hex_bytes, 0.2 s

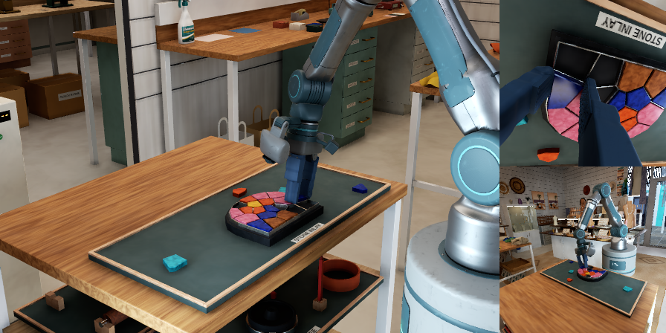R 94 581 1336, -14 98 -15, -61 -21 -77, 35. Base. Camera 1516, 0 35 93, 100 1 0

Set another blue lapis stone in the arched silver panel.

801800806800800800713800800800
